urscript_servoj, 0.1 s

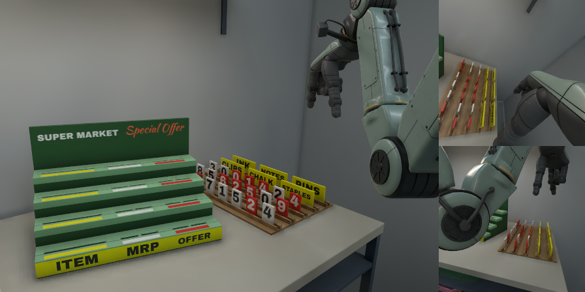R joints 7 21 129 5 -114 -4, 582 -30 284, 0 0 -100, 100 0 0, 81, tips 20 -13 147, 20 121 150, 8 52 89, -13 49 80. Torso joints 743. Base. Camera -216 391 416, 94 -19 -27, -19 -98 3
servoj([0.1260, 0.3750, 2.2532, 0.0848, -1.9840, -0.0637])
rq_move(77)
set_thumb([0.020, -0.013, 0.147])
set_index([0.020, 0.121, 0.150])
set_middle([0.008, 0.052, 0.089])
set_ring([-0.013, 0.049, 0.080])
set_torso([0.743])
set_base([0.000, 0.000, 0.0000])

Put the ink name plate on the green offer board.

servoj([0.1231, 0.3735, 2.2611, 0.0817, -1.9887, -0.0633])
rq_move(76)
set_thumb([0.019, -0.013, 0.148])
set_index([0.020, 0.125, 0.148])
set_middle([0.008, 0.052, 0.090])
set_ring([-0.013, 0.048, 0.080])
set_base([0.011, 0.000, 0.0754])
